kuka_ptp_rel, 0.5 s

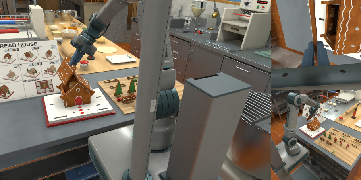R joints 5 17 13 109 37 54 -17, 514 170 236, 3 55 -83, 5 -83 -55, 6. Torso joints 572. Base. Camera -429 406 603, 75 -47 -46, -50 -86 8

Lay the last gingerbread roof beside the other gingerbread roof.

PTP_REL {A1 0.33, A2 3.31, A3 0.82, A4 3.83, A5 4.62, A6 -5.41, A7 -2.09}
GRIP(0.3)
